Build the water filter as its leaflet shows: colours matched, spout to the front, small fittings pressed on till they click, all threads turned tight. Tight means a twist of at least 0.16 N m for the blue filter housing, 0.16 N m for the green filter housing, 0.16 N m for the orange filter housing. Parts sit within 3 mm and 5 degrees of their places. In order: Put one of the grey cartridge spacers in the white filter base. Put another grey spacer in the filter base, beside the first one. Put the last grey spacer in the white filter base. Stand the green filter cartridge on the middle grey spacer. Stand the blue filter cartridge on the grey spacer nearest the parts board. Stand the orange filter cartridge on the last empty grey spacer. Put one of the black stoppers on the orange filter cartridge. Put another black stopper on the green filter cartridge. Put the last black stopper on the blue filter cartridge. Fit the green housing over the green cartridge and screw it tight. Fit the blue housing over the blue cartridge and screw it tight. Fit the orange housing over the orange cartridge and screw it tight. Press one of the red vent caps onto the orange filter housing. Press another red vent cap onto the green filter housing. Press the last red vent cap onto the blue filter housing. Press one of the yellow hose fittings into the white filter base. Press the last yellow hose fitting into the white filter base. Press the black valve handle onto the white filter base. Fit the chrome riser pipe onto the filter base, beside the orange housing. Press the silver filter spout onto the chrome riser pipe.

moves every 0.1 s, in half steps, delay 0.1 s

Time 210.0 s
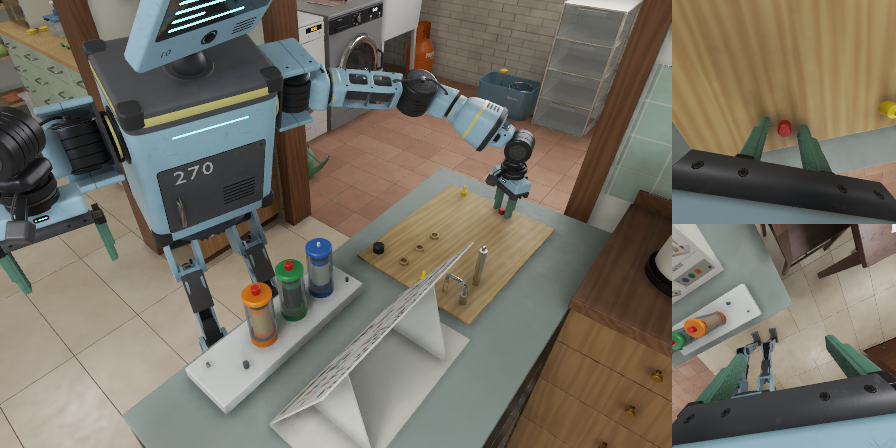C539 R397621371500600500417500444110e326595381 L617705511500600499467501595040e550624539

L500500500500500500468
hold
hold
hold
hold
hold
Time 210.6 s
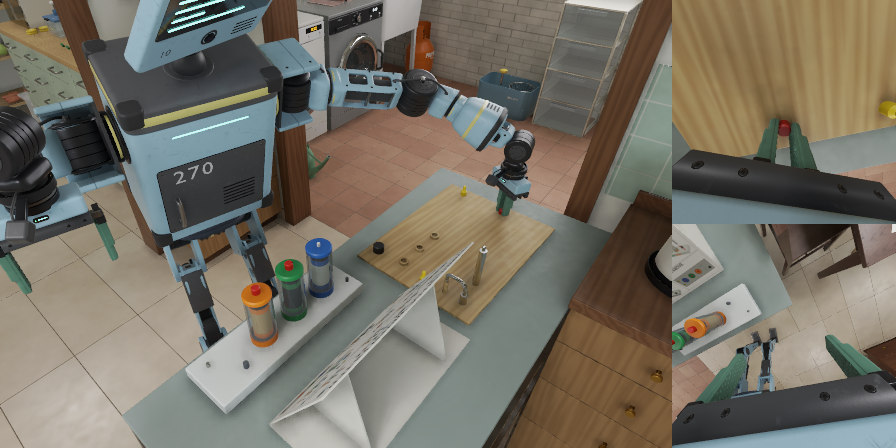C539 R397621371500600500417500444110e326595381 L617705511500600499467501595017e550624539

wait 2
L492478496
L479458487
L456454474
L433466461
L419470451
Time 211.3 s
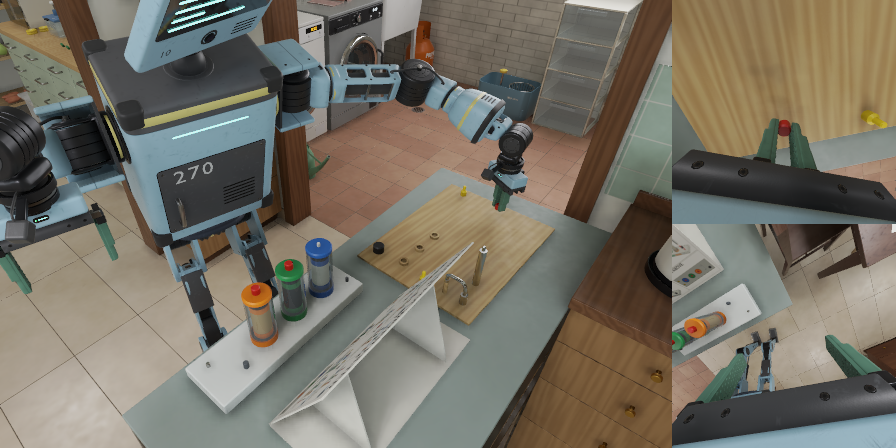C539 R397621371500600500417500444110e326595381 L611698507500600499468501595017e549619546

L413470445
L410468445
L408468446
L408468446
L410468445
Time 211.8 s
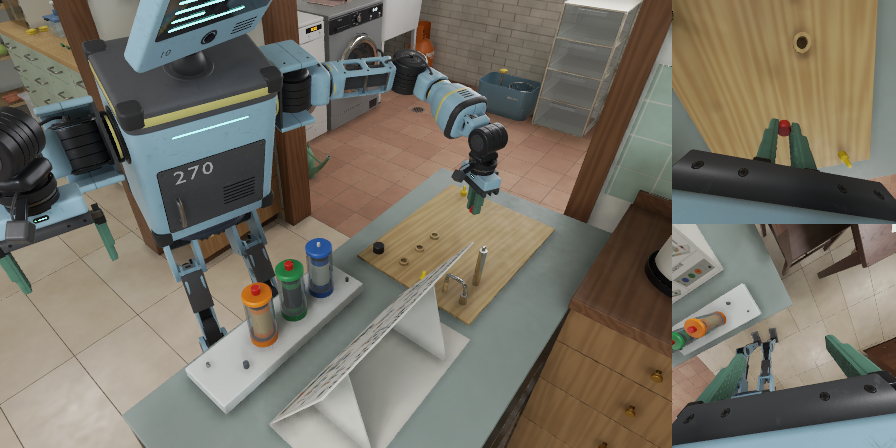C539 R397621371500600501417500444110e326595381 L587689493500600499468501595017e546616556

L410468445
L410468445e506490491
L410468445
L410466445
L408468446
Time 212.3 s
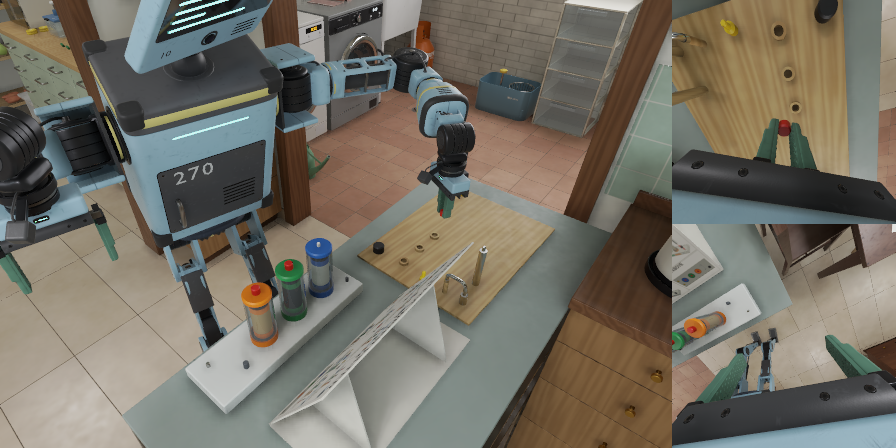C539 R397621371500600500417500444110e326596381 L563680479500600500468500595017e546614555

L410468445
L410468445
L410468445e516486441
L411468447e514484435
L411468447e512484425
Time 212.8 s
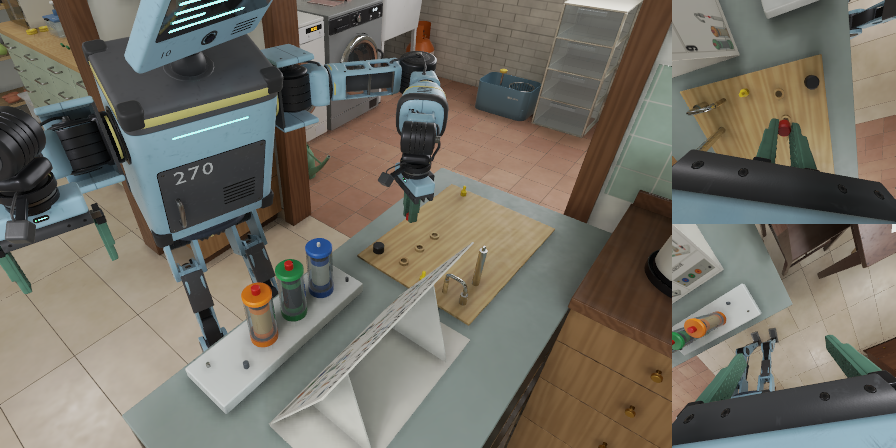C539 R397621371500600500417500444110e326595381 L539672465500600500468500595017e550612543

L408470446e510486418
L410468445e506482412
L411468447
L410466445
L410468445
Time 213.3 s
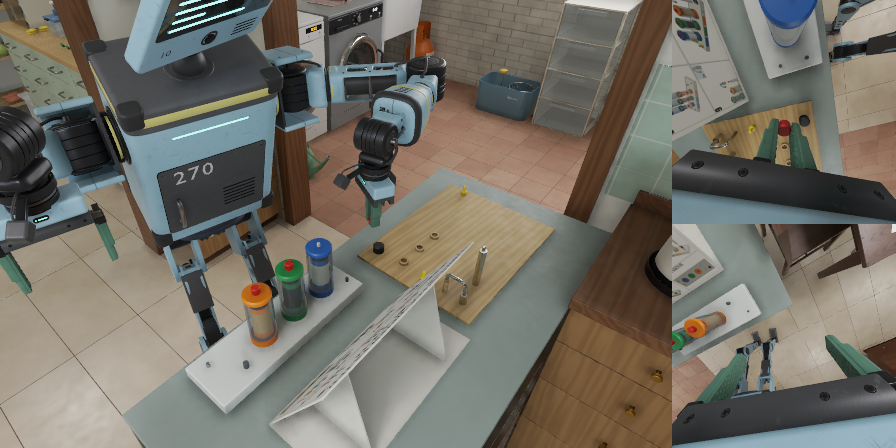C539 R397621371500600500417500444110e326595381 L514663450500600500468500595017e552607521

L410468445e480476398
L410470445e470470397
L411472447
L428488457
L456516474
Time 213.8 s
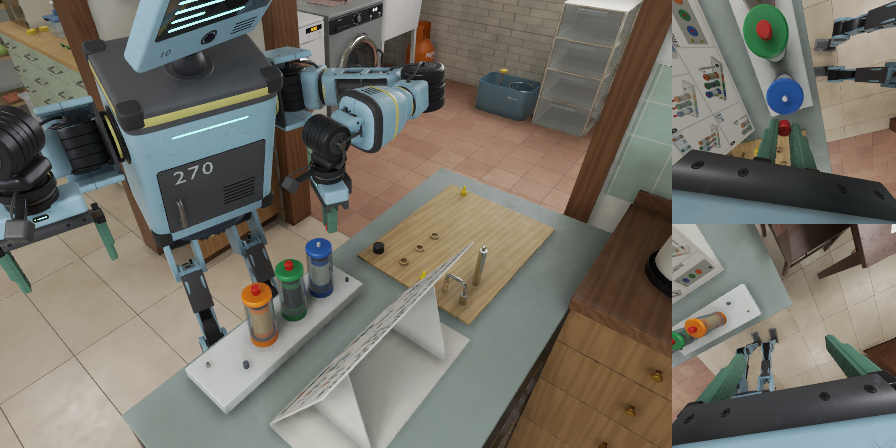C539 R397621371500600500417500444110e326595381 L490655436500600500468500595017e546601494

L479520487
hold
hold
hold
L500512500
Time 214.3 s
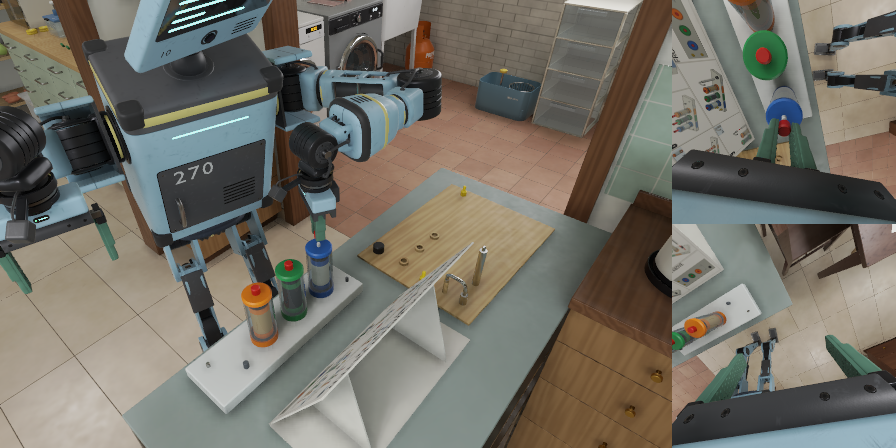C539 R397621371500600500417500444110e326595381 L486658434500600500468500595017e543602487

L500524500499502498500
L500530500
L500530500
L500530500
L500530500
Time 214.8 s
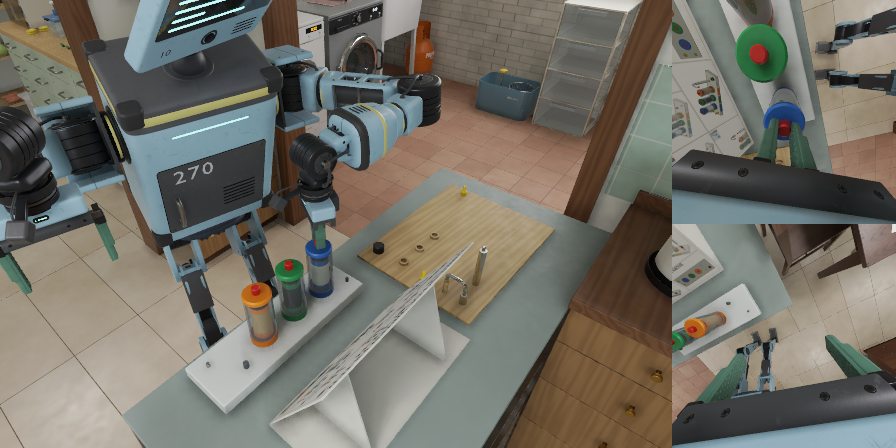C539 R397621371500600500417500444110e326595381 L486664434500600500469500595017e543605486

L500532500
L500540500
L500542500503500501500
hold
hold
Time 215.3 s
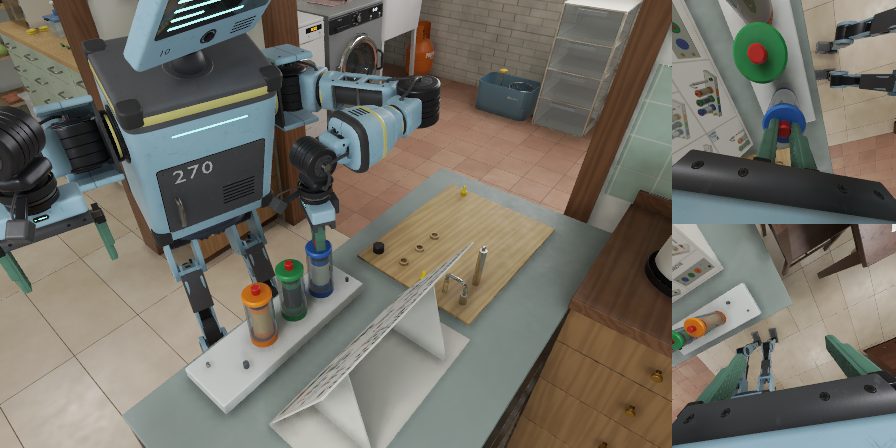C539 R397621371500600500417500444110e326595381 L486665434500600500469500595017e543607486

hold
L500518500e499500498
L500500500
L500498500
L500500500500500500513
hold
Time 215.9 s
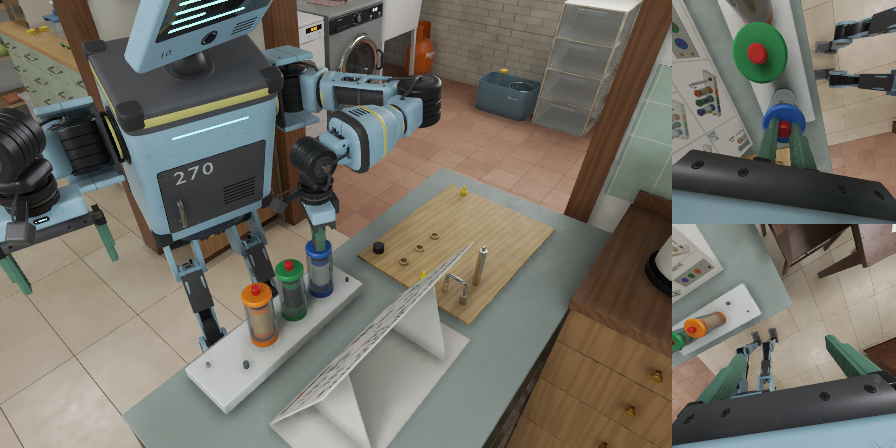C539 R397621370500600501417500444110e326595381 L486665434500600500469500595017e543606486

hold
hold
L500496500500498500500
L503474505500496500500
L513452513498492501511
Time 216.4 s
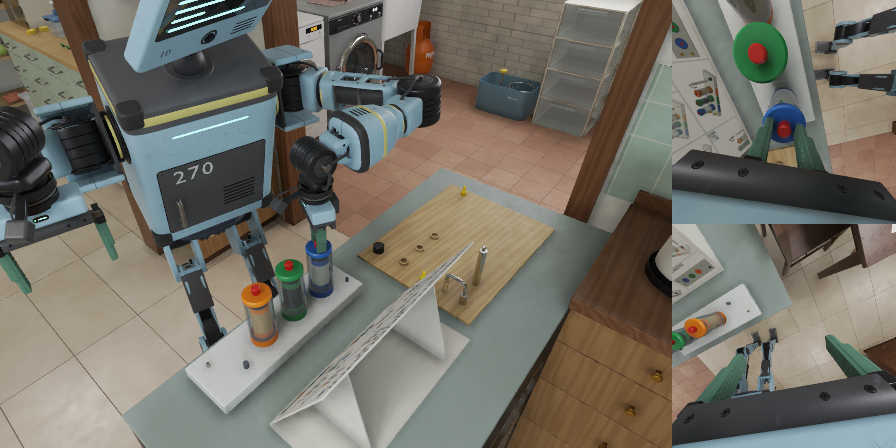C539 R397621371500600500417500444110e326595381 L486665434500600500468500595030e543605486

L535450534498486504500
L557464556499480506500
L570488569499476506500
L575510572498476504500e531512621
L575524572498476504500e522518625
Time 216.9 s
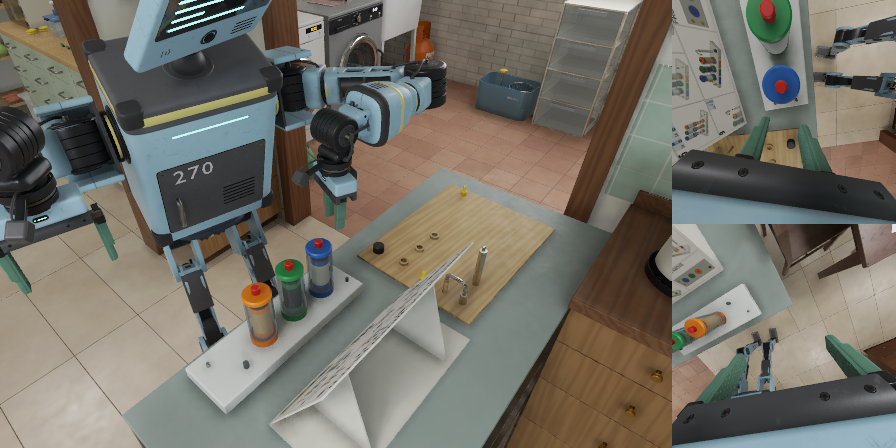C539 R397621371500600500417500444110e326595381 L497655444497600498455500589041e549603504

L571528570496476505500
L571530570496476505500
L574530571498478504500
L574530571498478504500
L574530571498476504500
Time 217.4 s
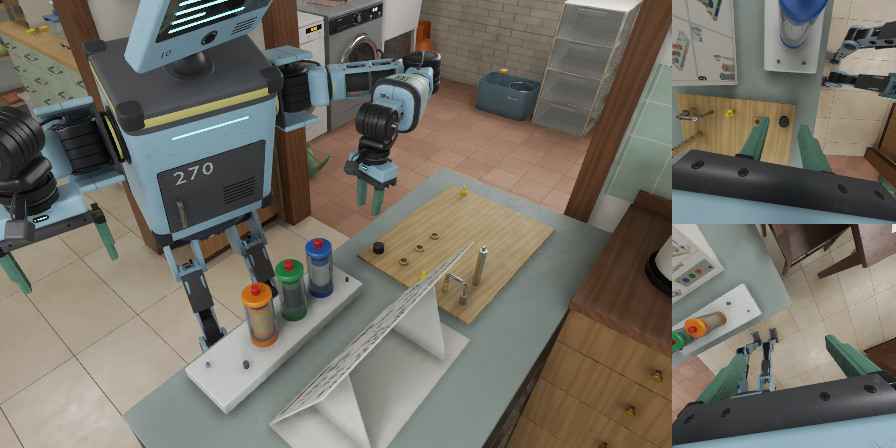C539 R397621371500600500417500444110e326595381 L517662463494600494436501577041e551609538

L574530571496476505500
L573528569495476503500
L573528569497476502500
L573528569497476502500
L574530571495476503500
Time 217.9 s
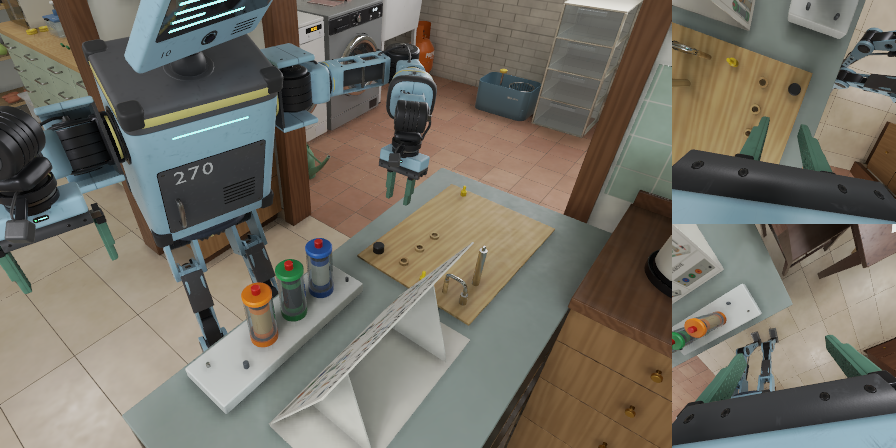C539 R397621371500600500417500444110e326595381 L537670482491599488421500561041e541613566

L574530571495478503500e458508560
L575528568495478503500e460510551
L575528568496476501500
L576530570496476501500
L576530570496476501500
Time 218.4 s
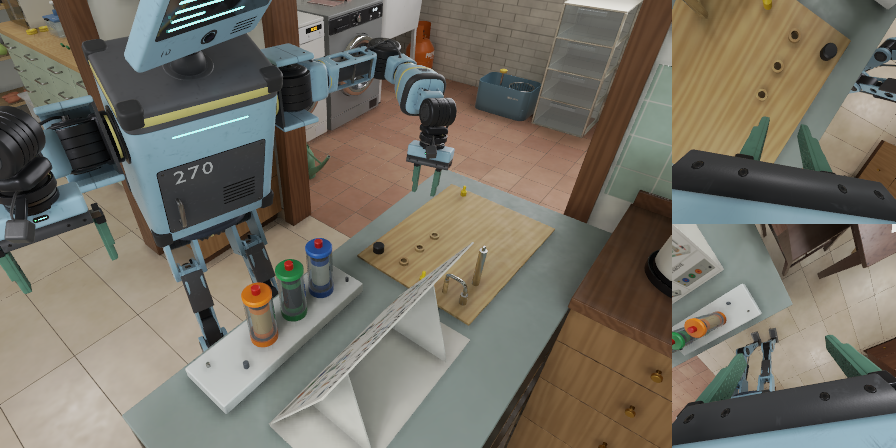C539 R397621371500600500417500444110e326595381 L557678500492598481409500542041e530614581

L574528571494476502500
L576528570494476502500e488510511
L576528570496476501500
L575530568496476501500
L575528568494476499500
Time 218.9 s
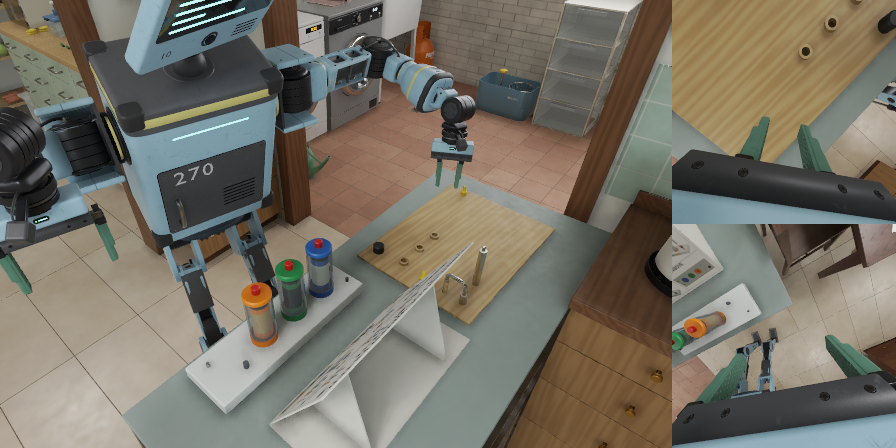C539 R397621371500600501417500444110e326596381 L577686519495597475402500521041e525615585

L572528567496478501500
L558522555496482501500
L542514537497488499500
L521508517499494498500
hold
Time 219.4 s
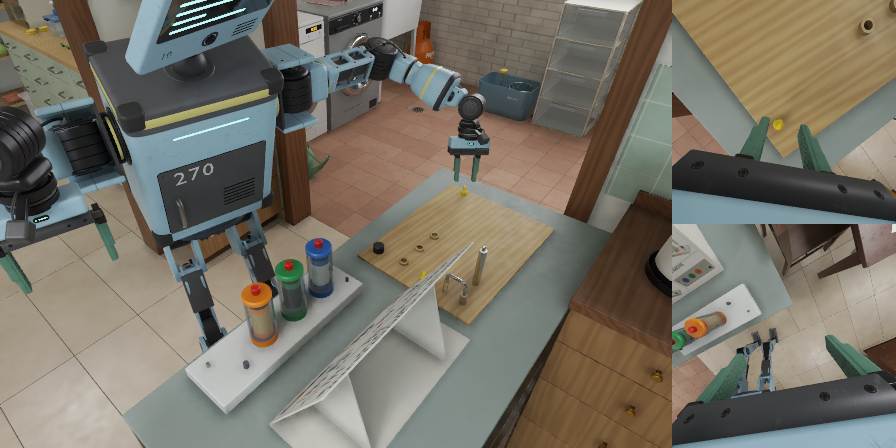C539 R397621371500600500417500444110e326596381 L594692534499595470400500504041e528615583

L500500500
hold
L500504500
L498528501500498500500
L497552502
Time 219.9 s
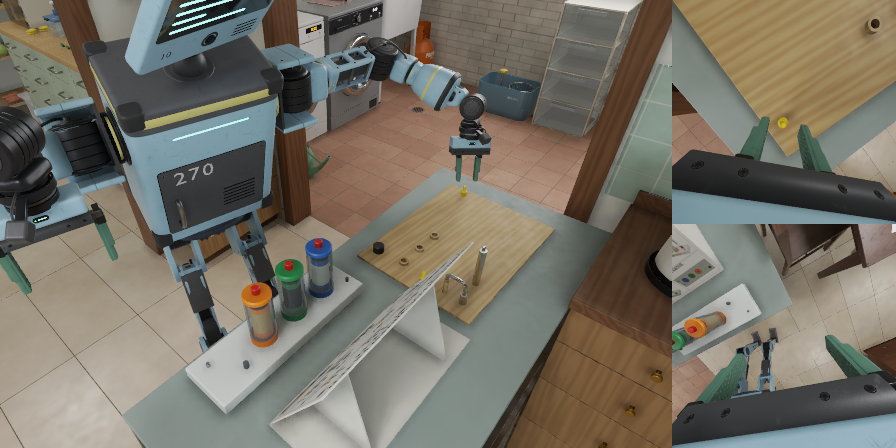C539 R397621371500600500417500444110e326596381 L595692535500595470400501503041e528615583

L498558501501498502500
L500546500
L501526502
hold
L500500500
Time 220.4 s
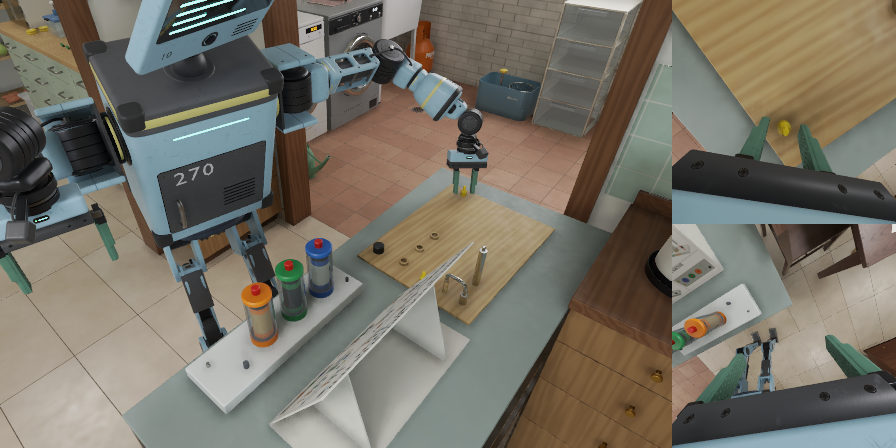C539 R397621371500600500417500444110e326596381 L595704535499595470400500501041e531616579

L500500500500500500467
hold
hold
hold
hold
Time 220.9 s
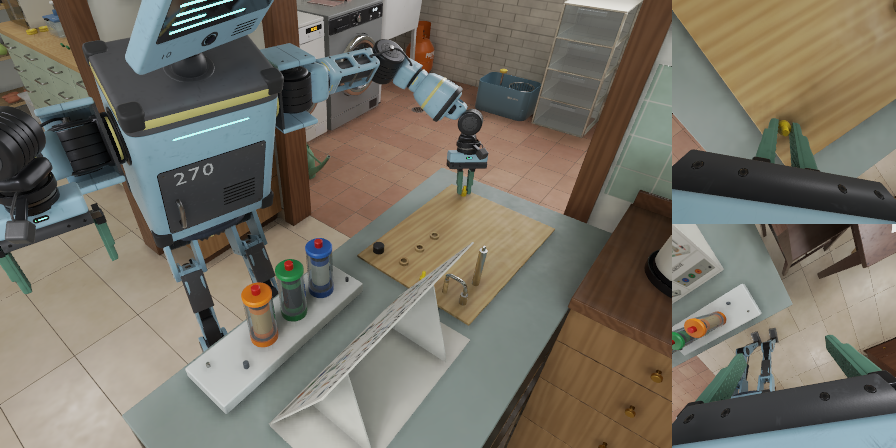C539 R397621371500600500417500444110e326596381 L595704535499595470400500501017e532616579

hold
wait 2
L491480494500502500500
L479464483500506500500e480502523
L453468462500514500500e476504526
L431484440500520500500
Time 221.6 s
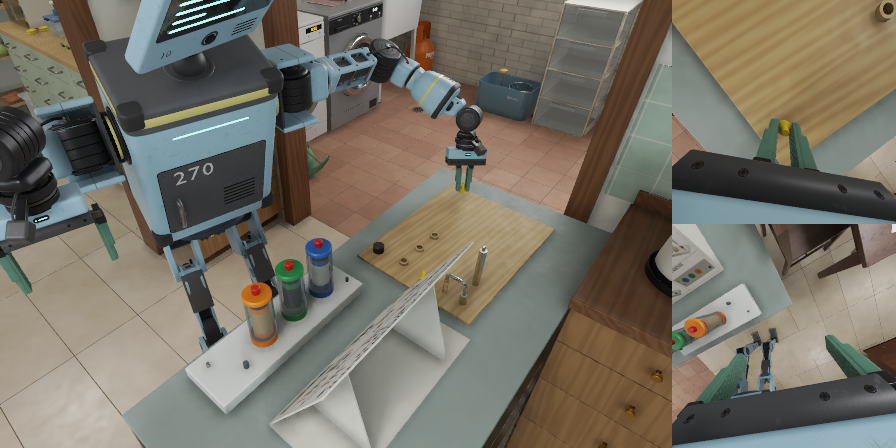C539 R397621371500600500417500444110e326596381 L592699533499595470400500504017e529616581

L418494432500524500500
L414494430500524500500
L417492430498524501500
L417492430498524501500e504500495
L417492430500524500500e507500493
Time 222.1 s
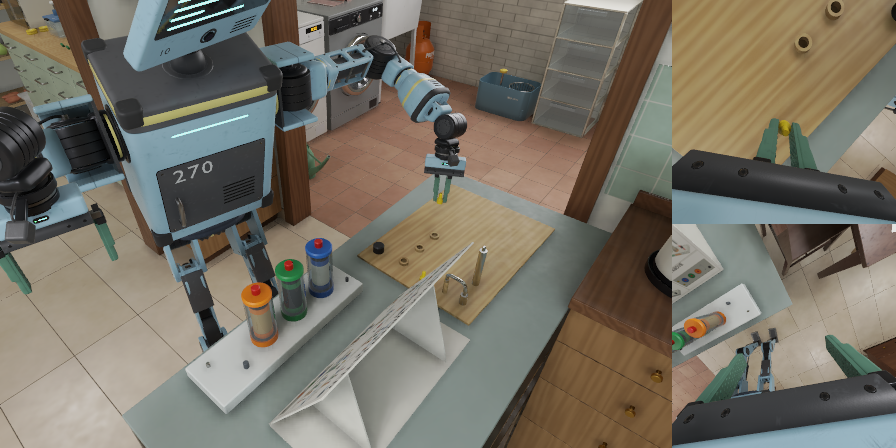C539 R397621371500600500417500444110e326595381 L570697515493595471403501526017e526615585

L415494432501524502500e514502486
L417490430498524501500e520498479
L418494432498524501500e526502471
L418494432500524500500e530502465
L417494430501524502500
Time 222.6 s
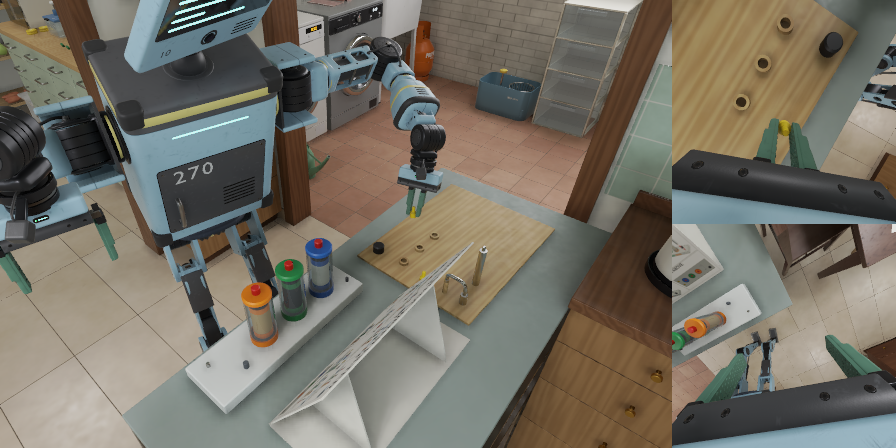C539 R397621371500600500417500444110e326595381 L547695496487596474412500547017e530615580

L417492430500524500500
L418492432498524501500
L417492433498524501500
L417494433501524502500
L417494430500524500500e546502407
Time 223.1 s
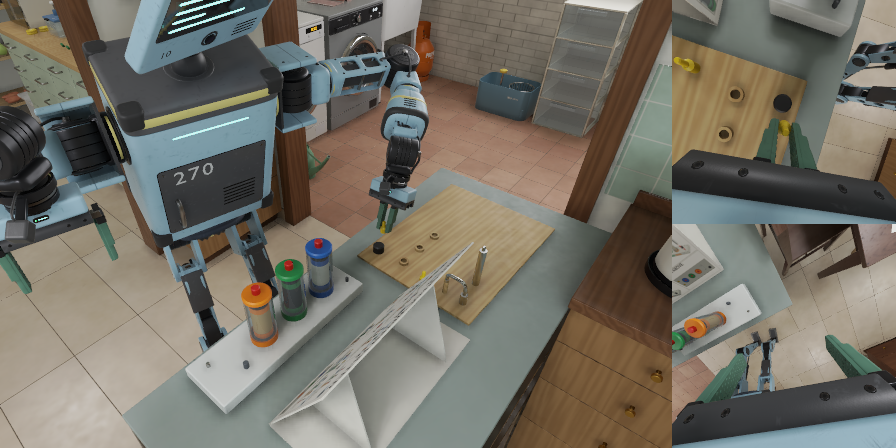C539 R397621371500600500417500444110e326596381 L525693478481596478424500565017e541616566

L419492429500524500500
L420492431500524500500
L417494433498524501500
L418492432498524501500
L420492435500522500500e509502381
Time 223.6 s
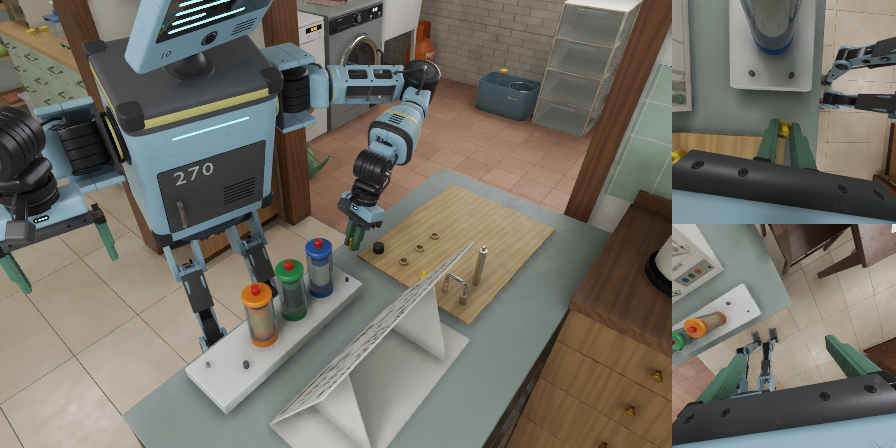C539 R397621371500600500417500444110e326596381 L502692460477596482441500580017e551617538

L437494449500518500500e500496399
L457496464500514500500
L479500483
hold
L500500500
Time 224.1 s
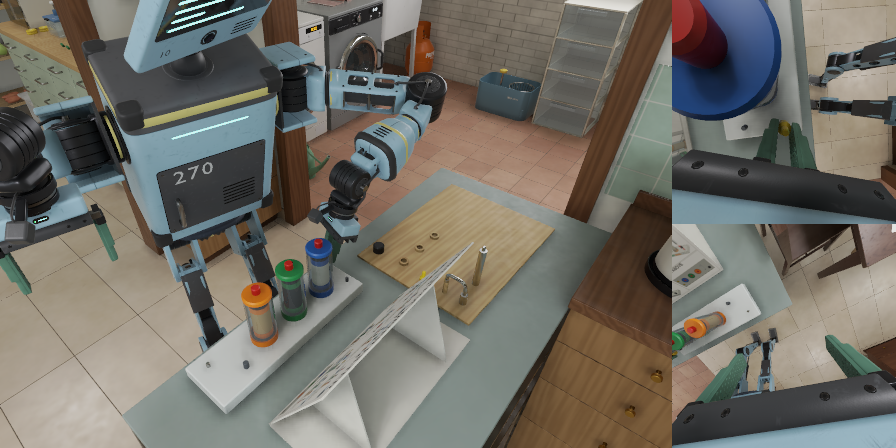C539 R397621371500600501417500444110e326595381 L490691450475596486451500587017e552617515

hold
hold
L500510500499500503500
L502522499
L502532499
L502536499
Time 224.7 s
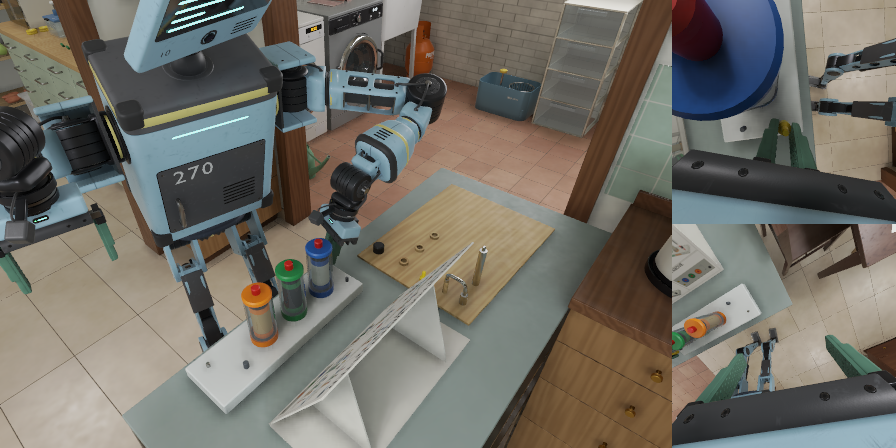C539 R397621371500600500417500444110e326595381 L490693450474595486451499587017e552618515

L500534500
L500530500
L501532502
L501540502
L501540502
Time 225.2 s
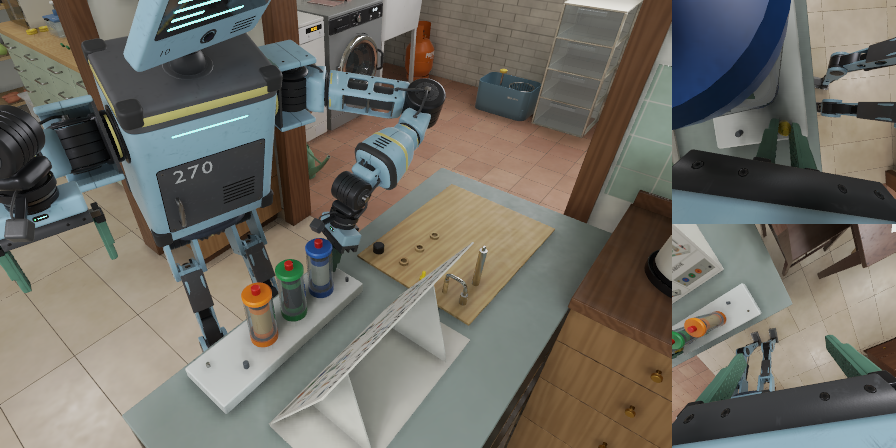C539 R397621371500600500417500444110e326595381 L490698449473595484451501587017e551621515

hold
hold
hold
L501518502
L500502500503500498513
L500500500
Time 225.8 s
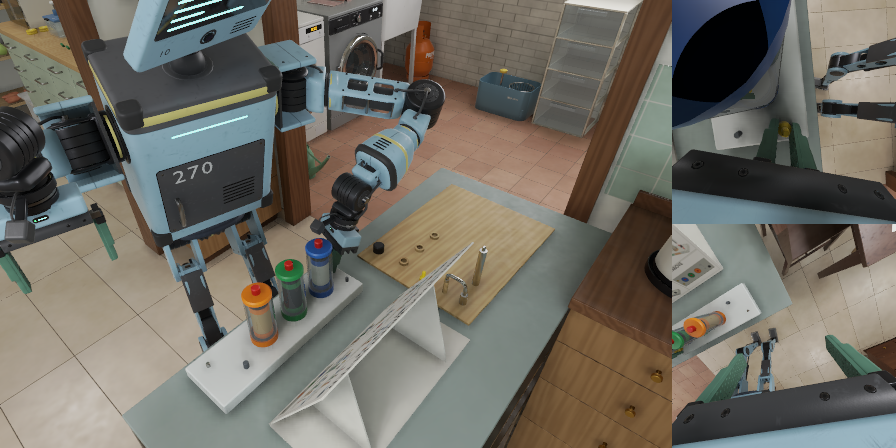C539 R397621371500600501417500444110e326595381 L490699449473595485451500587017e551622515

hold
hold
L500498500
L501490502
L501482502
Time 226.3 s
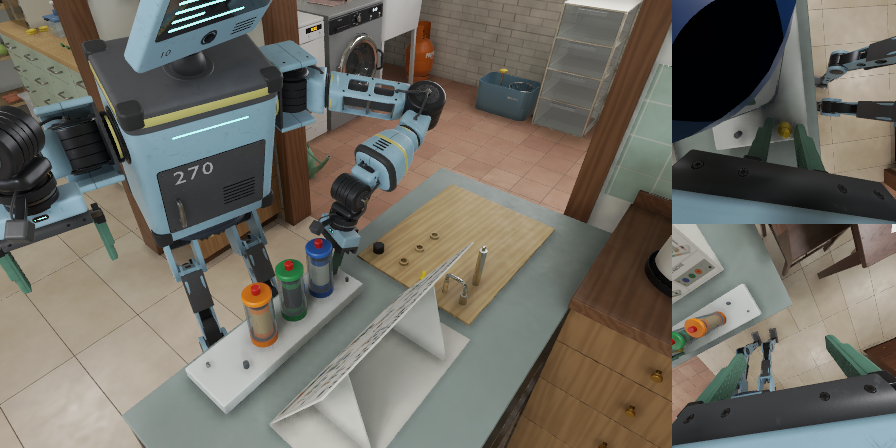C539 R397621371500600500417500444110e326595381 L490699449474595486451500587030e551622514

L503478501e502482503
L501480502
L500488500
hold
hold
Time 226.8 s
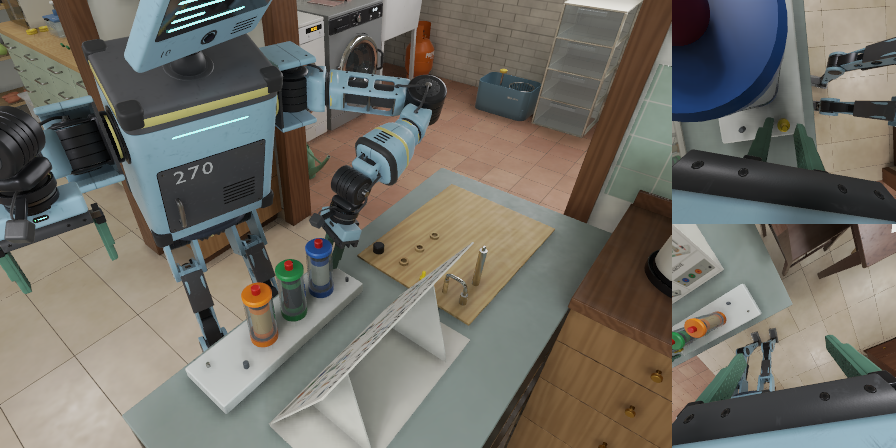C539 R397621371500600500417500444110e326595381 L490694450474595486451500587030e552619515

L500502500500500500480
hold
hold
hold
L500500500500500500497
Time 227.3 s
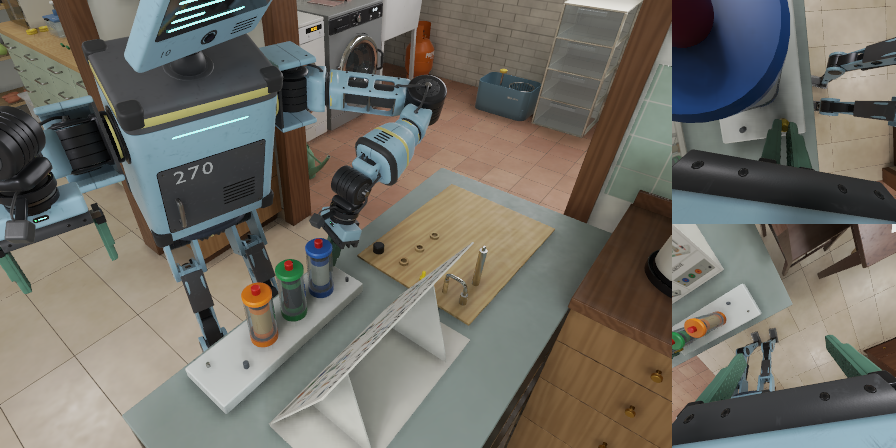C539 R397621371500600500417500444110e326595381 L490694449474595486451500587009e551619515

L500506500
L500514500
L500524500
L500534500500500500504
L501542502
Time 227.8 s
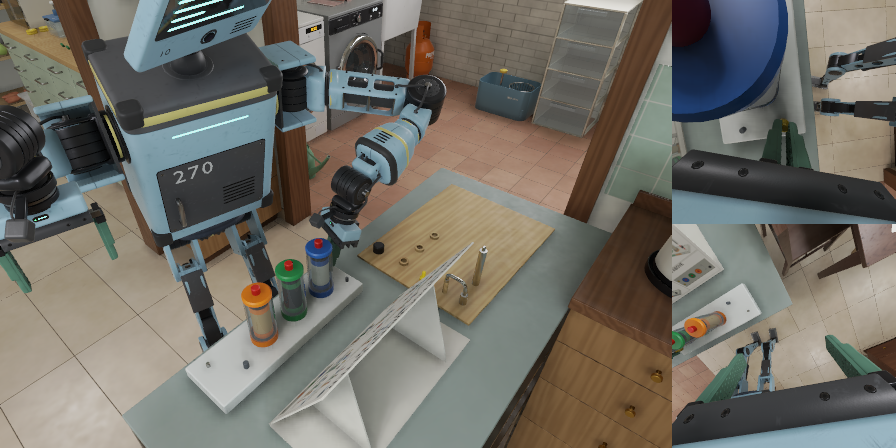C539 R397621371500600500417500444110e326595381 L490694449474595485451500587008e551619515

L501548502502498499497
L500544500502498499496
hold
hold
hold
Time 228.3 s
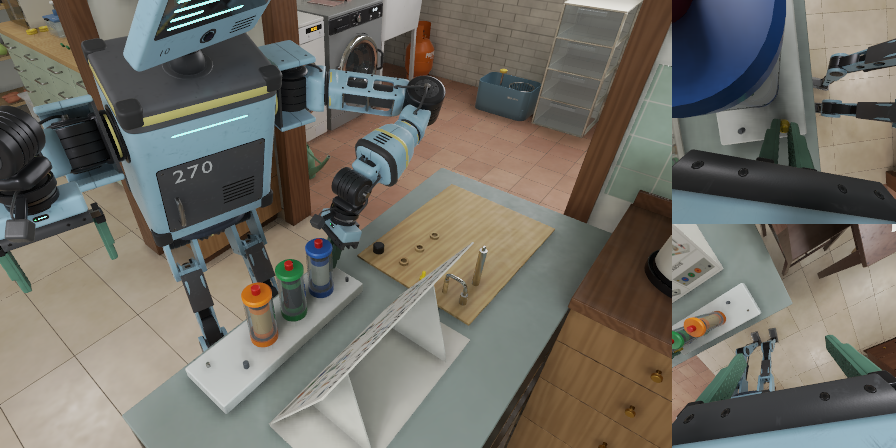C539 R397621371500600500417500444110e326595381 L490696449473595484451501587013e551620516

L500544500503500498500
hold
hold
L500524500
L500508500503500498517
L500504500
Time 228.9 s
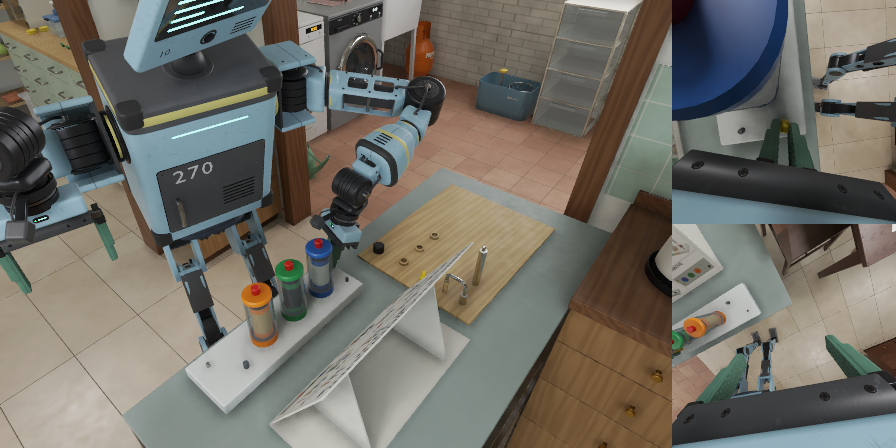C539 R397621371500600501417500444110e326596381 L490696449473595485451500587013e551620515

hold
hold
L500496500
L506476498500498500500
L516454499500496500511
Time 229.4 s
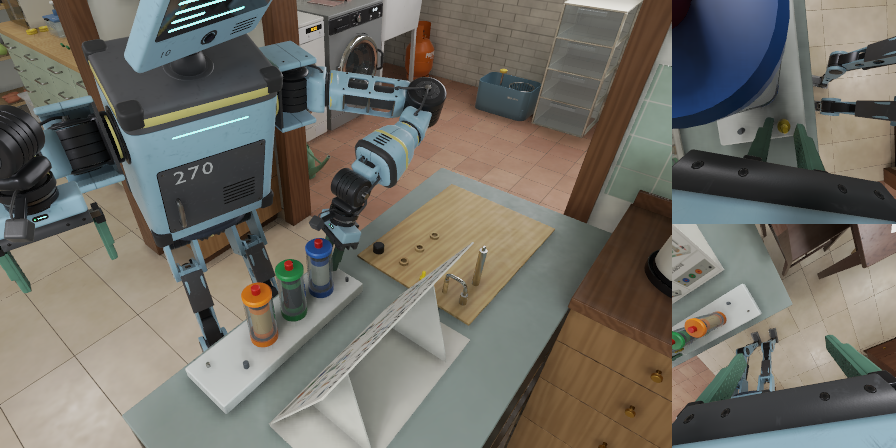C539 R397621371500600500417500444110e326595381 L490695449474596486452500587030e551620515

L544448497500494500500
L570456494500494500500e504470545
L591476492500492500500e502478547
L600496491501492502500
L600512491501492502500
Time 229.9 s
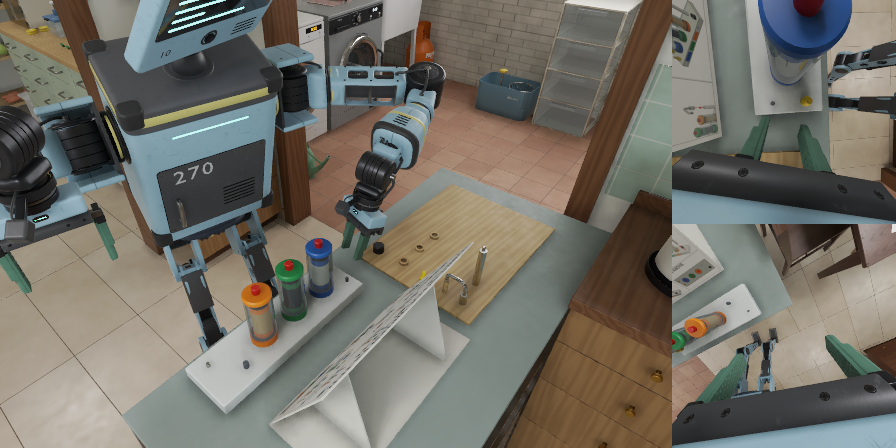C539 R397621371500600500417500444110e326595381 L507685448475595484446500584041e552613524

L599518489500492500500
L600520491499492498500
L600520491500492500500
L598520492500492500500
L594520490502492499500e501502490
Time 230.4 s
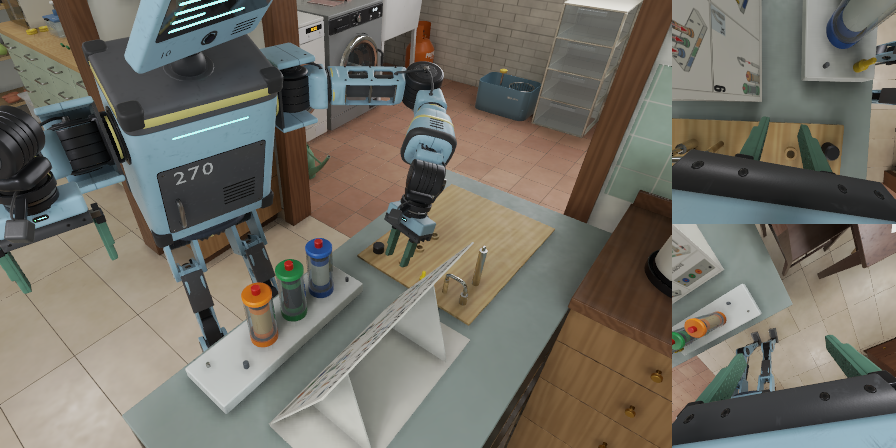C539 R397621371500600500417500444110e326595381 L534689445475595482440500580041e552615530

L577516492501494497500e501500487
L552510494499496498500e501502490
L526506499
L509502499500498500500
hold
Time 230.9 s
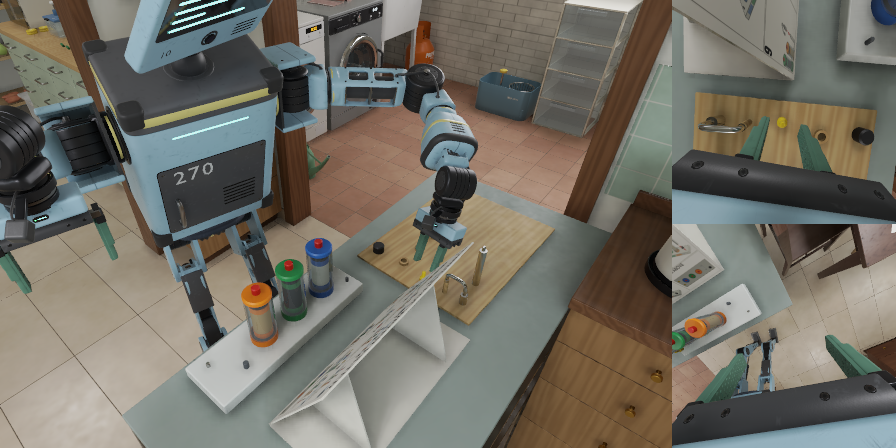C539 R397621371500600500417500444110e326595381 L548691444476595481437500578041e552616528

hold
L500530500
L501558502501500497500
L499564503
L500548500
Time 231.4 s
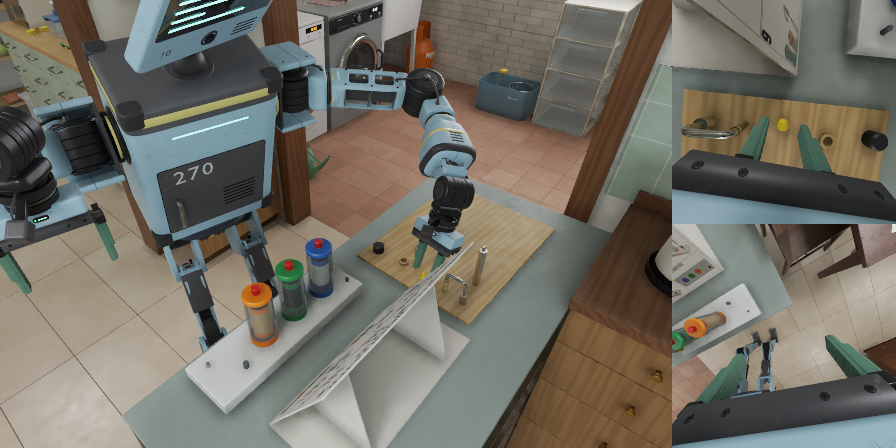C539 R397621371500600500417500444110e326595381 L548699444477595481437500578041e552619526

L500528500
hold
hold
L500500500500500500467
L500500500
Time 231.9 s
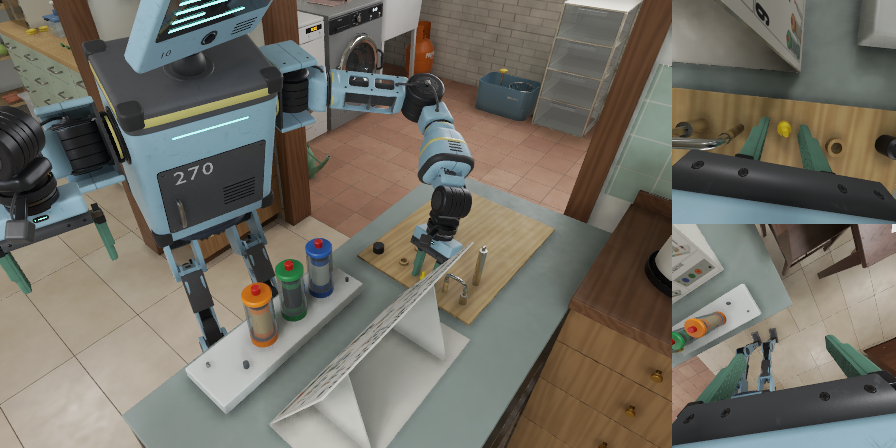C539 R397621371500600500417500444110e326595381 L548704443477595481437500577039e552621525

hold
hold
hold
hold
L493480500
L482462498500502500500
